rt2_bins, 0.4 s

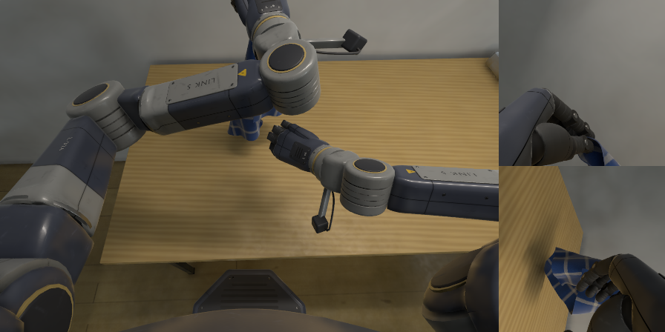R 424 -104 1002, 68 -21 -70, 35 94 7, 51, tips 15 14 124, 21 79 125, 4 80 125, -12 80 122, -28 82 109. L 573 -22 1233, 78 13 -61, -59 -17 -79, 0, tips 15 -44 125, 22 -54 127, 4 -48 125, -12 -47 122, -28 -49 109. Base. Head 0 60. Camera 100 -2 1477, 50 0 -87, 0 -100 0

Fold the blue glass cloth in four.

0 137 160 129 115 112 113 106 128 128 128 128 128 128 128 128 128 128 128 128 128 128 128 128 128 128 128 128 128 255 128 128 128 128 128 128 128 128 128 128 128 128 128 128 128 128 128 128 128 128
